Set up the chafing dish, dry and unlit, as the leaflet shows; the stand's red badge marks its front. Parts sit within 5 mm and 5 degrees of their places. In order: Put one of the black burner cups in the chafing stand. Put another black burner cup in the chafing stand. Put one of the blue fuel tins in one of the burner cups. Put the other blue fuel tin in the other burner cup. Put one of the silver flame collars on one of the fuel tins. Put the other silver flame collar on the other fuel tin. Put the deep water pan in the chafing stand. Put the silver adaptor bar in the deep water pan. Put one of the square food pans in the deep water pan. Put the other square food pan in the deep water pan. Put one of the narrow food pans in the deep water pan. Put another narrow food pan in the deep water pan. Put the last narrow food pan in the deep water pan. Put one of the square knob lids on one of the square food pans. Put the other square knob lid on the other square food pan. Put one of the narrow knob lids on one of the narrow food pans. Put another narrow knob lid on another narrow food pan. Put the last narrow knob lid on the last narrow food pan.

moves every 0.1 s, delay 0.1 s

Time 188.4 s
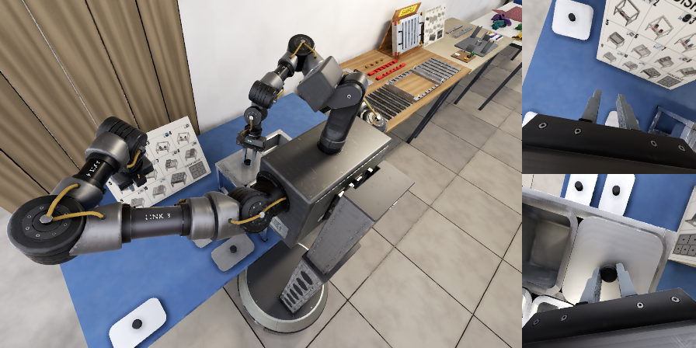C551 R499694420489595471406500535031e544607485 L407674372476595520565500576028e416604299

hold
hold
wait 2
R500487500e504487498 L491506500500499501532
R501474502500501500500 L480514501501499502500
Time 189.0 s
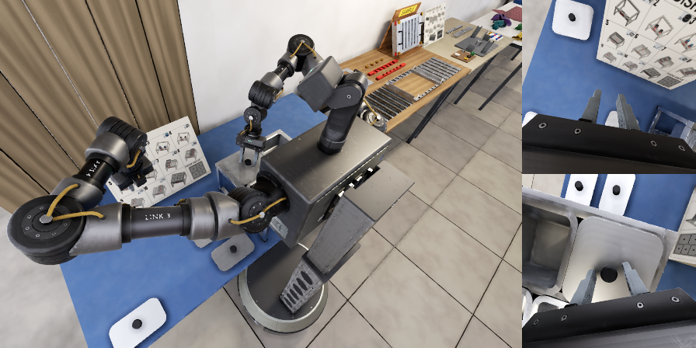C551 R499694420490595471406501535048e544607484 L407674372476595520565500576028e416604299

R503465510500506500500 L467523502502500502500
R507465521500512500500 L457529502503500503500
R513474539500521500500 L449533503504500504500
R519487553500528500500 L447535503504500505500
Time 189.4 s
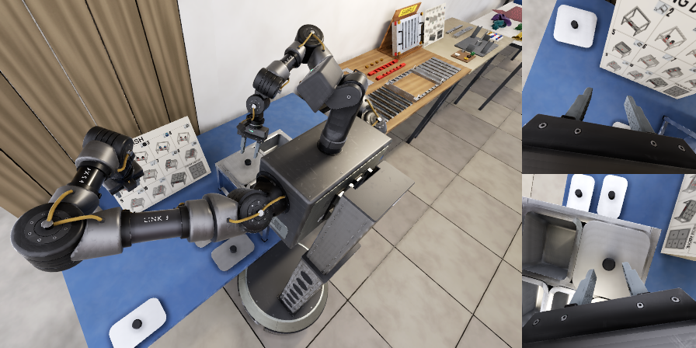C551 R501682424487595472410500543048e552597486 L394682373474594522565500576060e414611298

R525495562500533500500e559498526 L446536504504500505500e494529499
R529497564500536500500e562499523 L446536504504500505500e494528503
R533497562500538500500e563501518 L445536502504500505500e494526506
R535496560500537500500e562502513 L445535502505500506500e495520511
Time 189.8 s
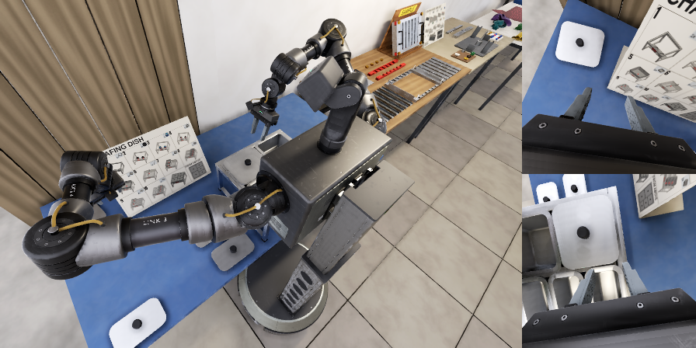C551 R510678448476595480438500578048e576596496 L372697374469591527565500576060e412621299

R538496558501537499500 L446536502505500506500
R541496558501538499500 L445536503504500505500
R545497555500538500500 L445536504504500505500
R548497554500538500500e557506497 L446535504504500505500
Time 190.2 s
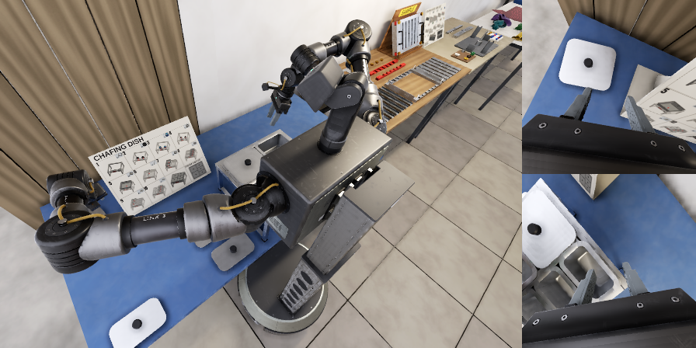C551 R525676472470595496487500599048e601597501 L350712374463588531565500576060e409629306

R551497550501537499500e552505494 L451532503504500505500
R553496548501538499500e549506491 L455529502504500505500
R555497544501537499500e548504488 L466523502503500504500
R558497542500537499500e545504485 L477515502502500503500
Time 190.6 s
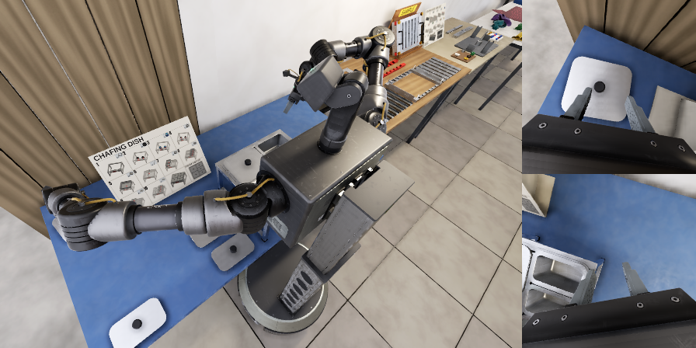C551 R546675493471595512540501592048e624600499 L329726375458584535565500576060e406639321

R557496538500534499500e540503484 L489506502
R553496532501531499500e534502485
R541497523501524499500e524505490
R527498515501516499500e515505494
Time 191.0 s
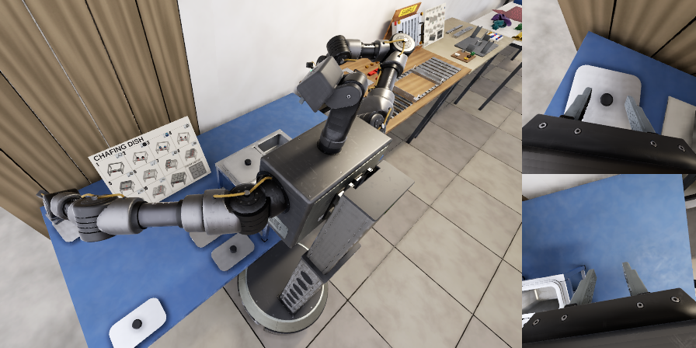C551 R569674509480595524579501562048e642603492 L323730376456582537565500576060e406645328

R513499508500508499500
R504499503
hold
hold
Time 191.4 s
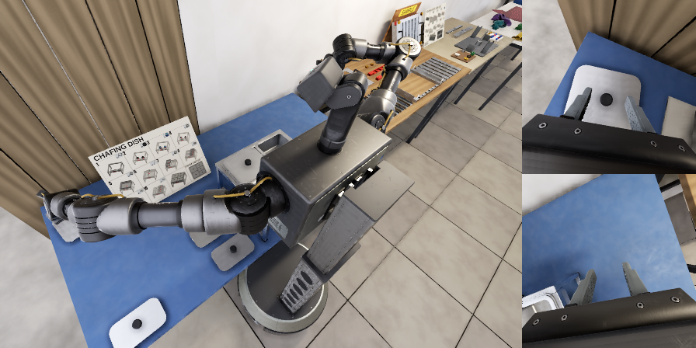C551 R576673513485595526587501549048e647604491 L323730376456582537564500576060e406645328

L500513499500499500500
L500526498500499500460
L500530499500499500460
L500524500501499500460
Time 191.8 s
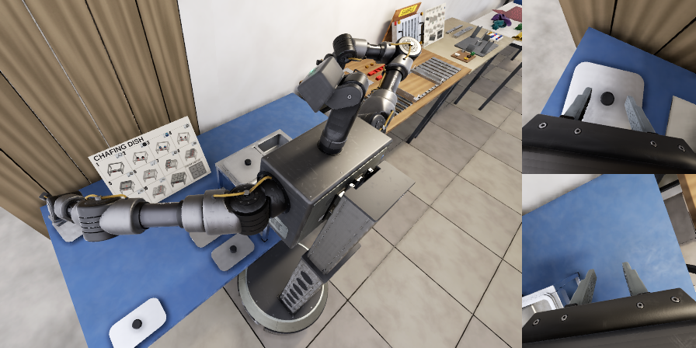C551 R577673513485595526587500549048e646604491 L323735375456582536564500577060e407649330

L500514500501500500460
hold
L500500500500500501500
hold
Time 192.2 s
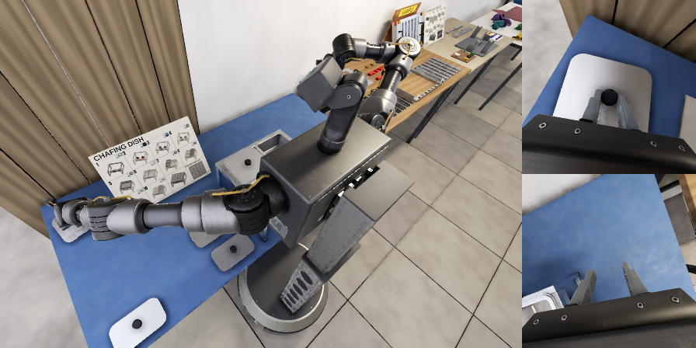C551 R576673513485595526587500549048e646604491 L323742375456582537564499577027e408655332

L500500499
R500500500
hold
hold
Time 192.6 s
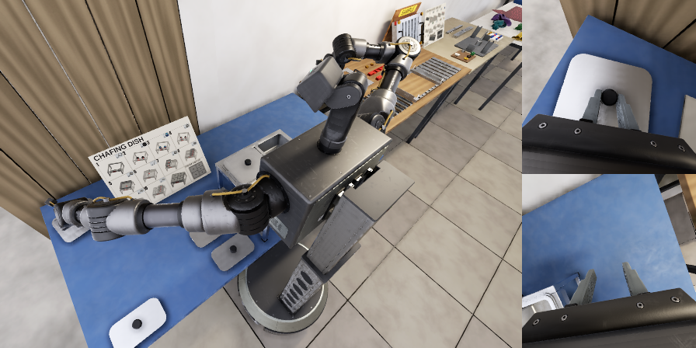C551 R576673513485595526587500549048e646604491 L323742375456582537563500577027e408655332

L500487500
L501472501
L503452503500500500500
L507440503
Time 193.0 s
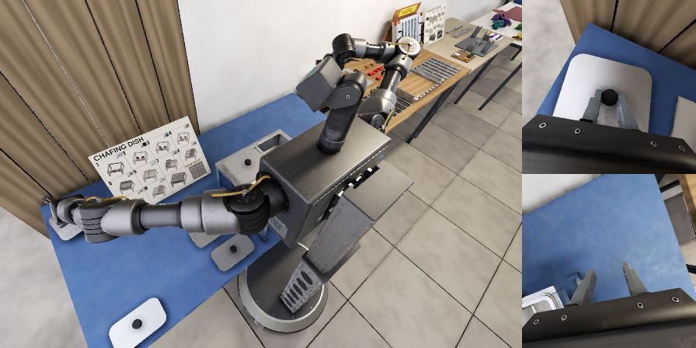C551 R576673513485595526587500549048e646604491 L323735375455582536563500577027e407650329

L509431504
L511429505e502455478
L511430506e503459483
L510430507e504463488
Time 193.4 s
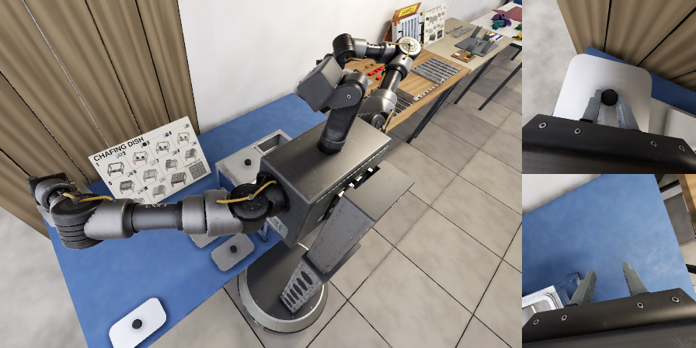C551 R576673513485595526587500549048e646604491 L327708377455582537563500577027e406632319

L510429506e505466491
L512430507e506467494
L516435509
L522442514
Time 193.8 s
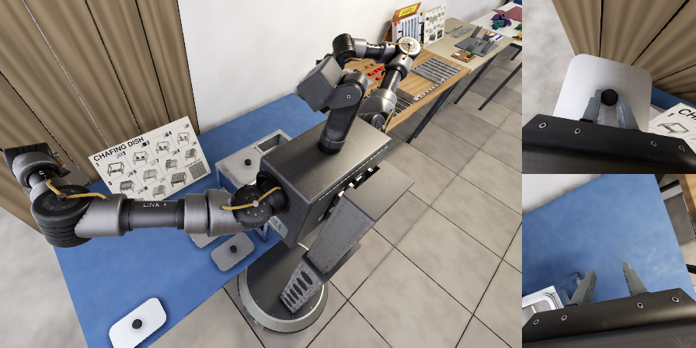C551 R576673513485595526587500549048e646604491 L332680380456582537564500577027e408618314

L535460521
L548479529
L557492533
L560499536e501490509
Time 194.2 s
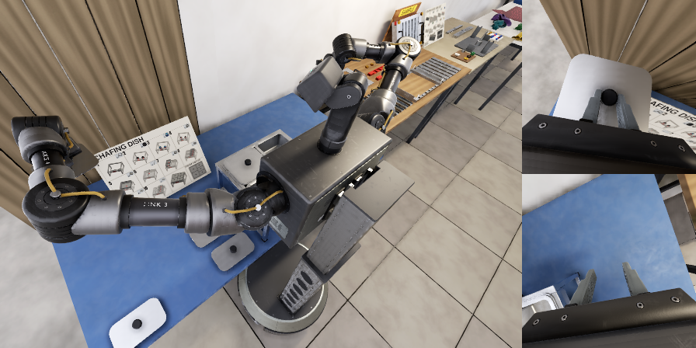C551 R576673513485595526587500549048e646604491 L347666389455582537563500577027e410610312

L561502536e501487515
L563502537
L562502536
L561503536
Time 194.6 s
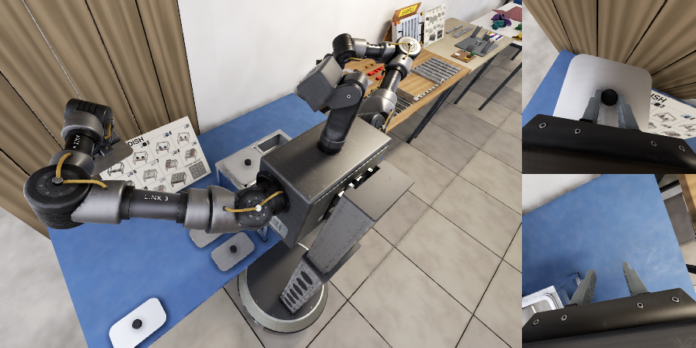C551 R576673513485595526587500549048e646604491 L372666404455581537563500577027e411606318

L558503534
L553502532e507482543
L541502524
L528501516
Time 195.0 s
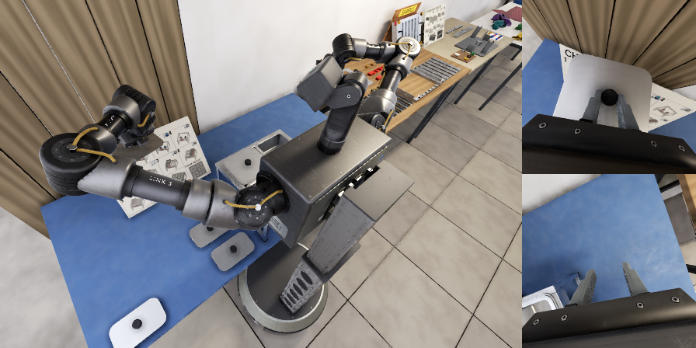C551 R576673513485595526587500549048e646604491 L395667418455581537564500577027e412600333

L514501507
hold
hold
hold
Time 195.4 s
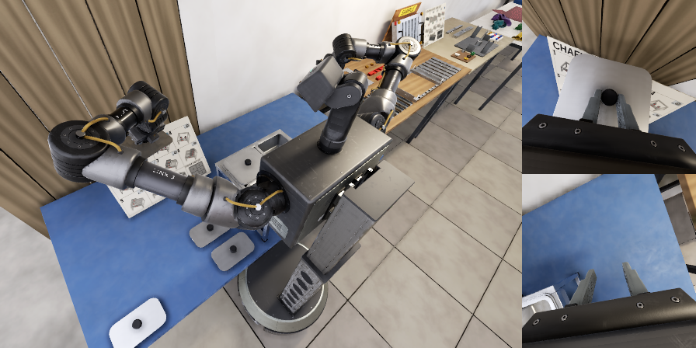C551 R576673513485595526587500549048e646604491 L400667421456582537564500577027e413597340

hold
B495500500
B486500499
L501498498 B476500499
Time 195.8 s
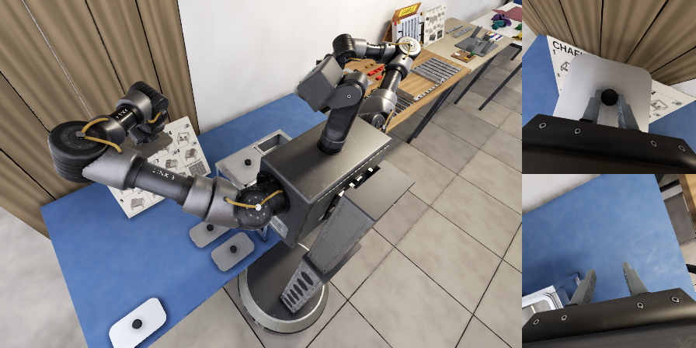C551 R577674513485595526587500549048e647604490 L400668421456582537564500577027e414597339

B467500499
B458500499
B449500499
B443500498
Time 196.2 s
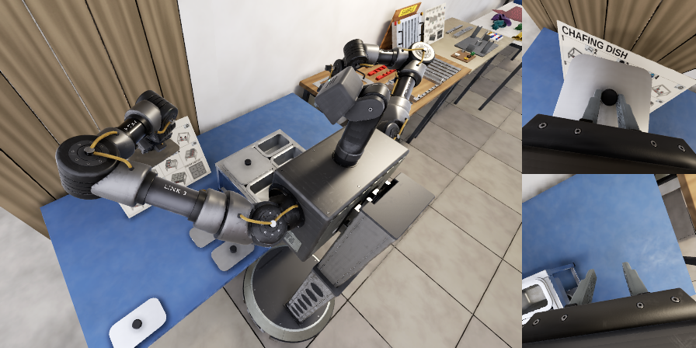C551 R587674501485595526587500549048e655604480 L410668409456582537564500577027e422597329

B438500498
B433500498
B430500498
B430500498
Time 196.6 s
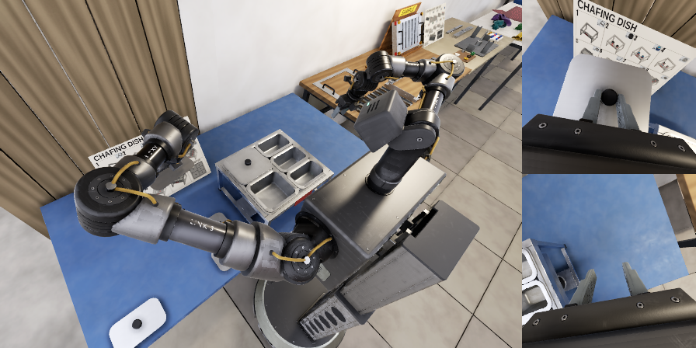C551 R605673480485595526587500549048e673604459 L428667389456582537564500577027e438597310

B429500498
B431500498
B433500497
B439500498
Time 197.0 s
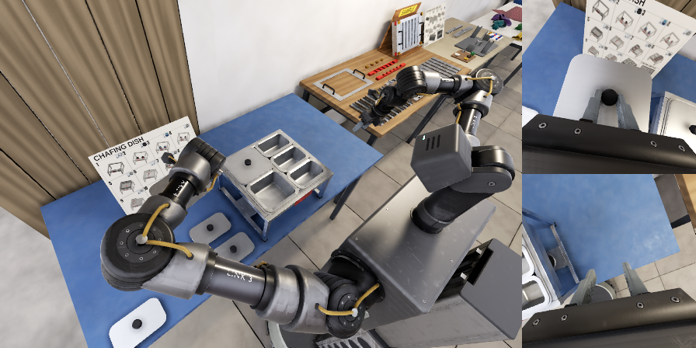C551 R625673456485595527588500548048e692604436 L447667367456582538565500576027e457597288

B445500498
B451500498
B460500499
B469500499
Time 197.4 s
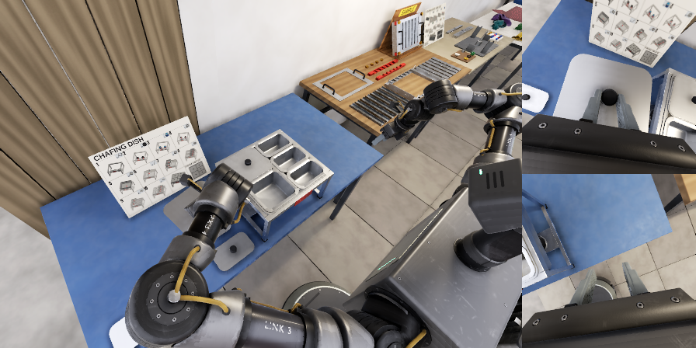C551 R640673438485595527588500548048e708604417 L461667350456581538565500576027e472597270

B478500499
B488500500
B496500496
B500500482
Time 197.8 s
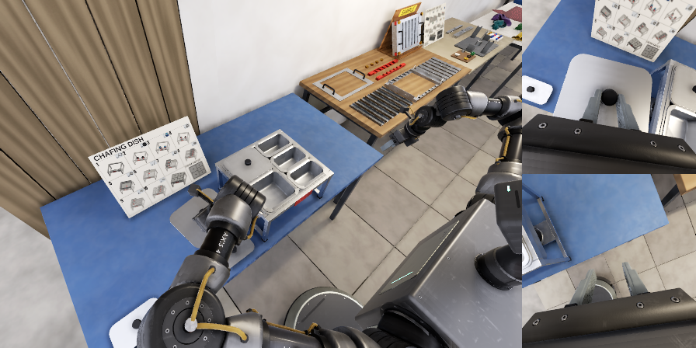C551 R645673432485595527588500548048e714604409 L467667343456581538565500576027e478597263

B501500463
R503500500 L502499502 B501500448
L504497502 B500500441
B500500442
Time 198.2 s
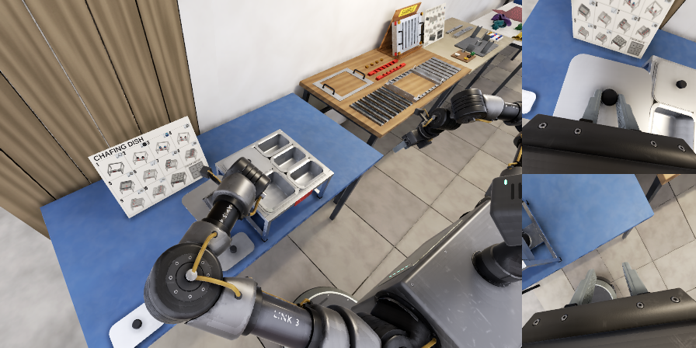C551 R662673429489595528593500537048e726604400 L474668362461582543574500568027e477597276

B500500451
B500500467
L497501498 B500500486
R497500500 L497500497
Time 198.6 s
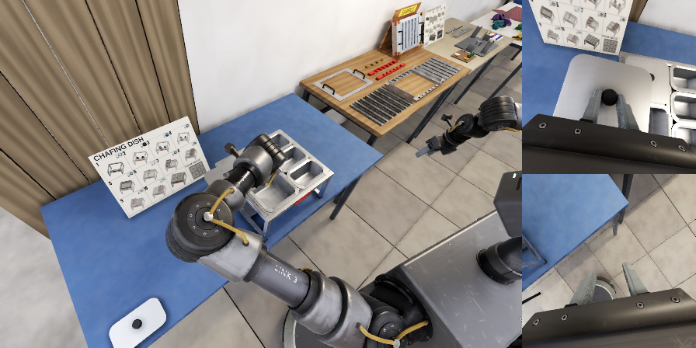C551 R682673424492595529597500525048e743604384 L487667381467582547581500558027e479597298

R498500500 L499500498500500500500
L500499499
hold
hold
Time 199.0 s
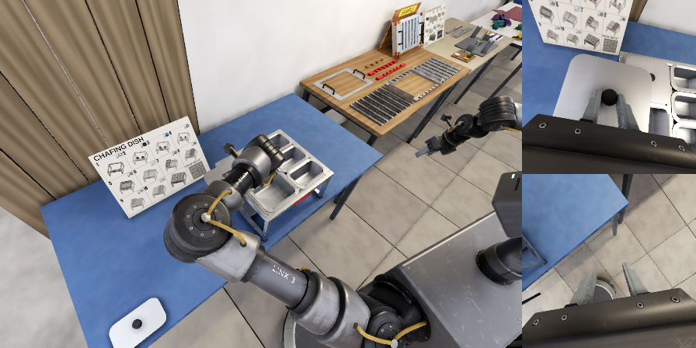C551 R681673424492595529597500525048e743604384 L486667380467582547581500558027e479597299

hold
hold
L510505497
L523511495500499500500e509492513
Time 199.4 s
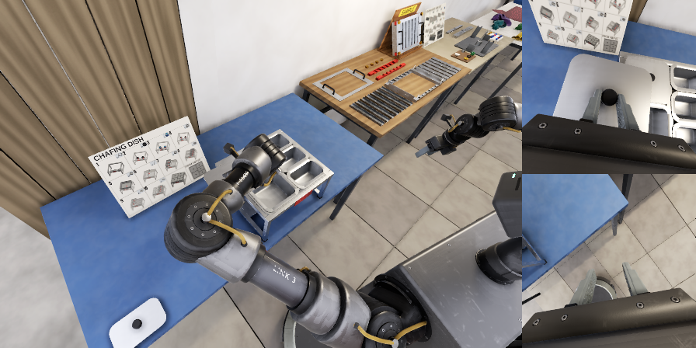C551 R681673424492595529597500525048e743604384 L487667380466582547581500558027e478597298

L538519493500497500500e518487526
L548523492500496500500e525488537
L552526490499497500500e533487544
L548525490499497500500e539486545
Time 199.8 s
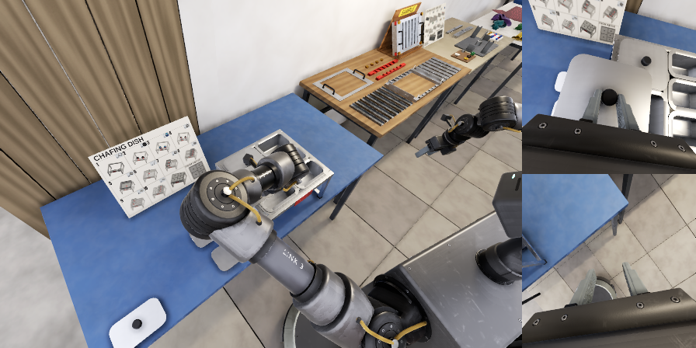C551 R681674424492595529597500525048e743604384 L503676377465581546579500561027e485594308

L537519492e534490537
L524513494
L512506497500499500500
hold
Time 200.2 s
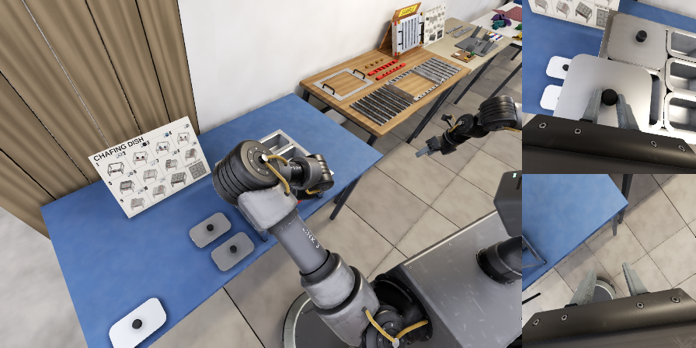C551 R681674424492595529597500525048e743604384 L517683375464582545578500563027e498590323

hold
hold
hold
hold
L506500511
